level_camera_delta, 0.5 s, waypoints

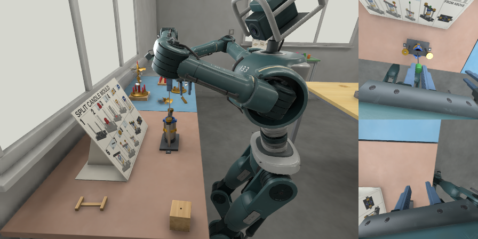R 40 385 1134, 0 100 -1, 98 0 22, 38. L -38 275 879, 1 100 2, 10 -2 100, 16. Base. Camera 558, 1 44 90, 100 -2 0

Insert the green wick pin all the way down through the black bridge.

L501571500500500500494 B500500500
